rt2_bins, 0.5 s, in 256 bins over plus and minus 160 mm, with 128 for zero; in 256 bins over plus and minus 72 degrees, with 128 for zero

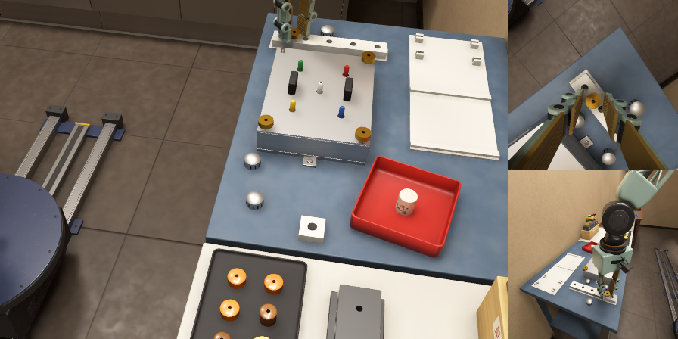R 829 274 44, 0 0 -100, 71 71 0, 38. Camera 916 -806 782, -10 66 -74, 99 17 1

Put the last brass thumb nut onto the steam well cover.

0 128 128 128 128 128 128 255
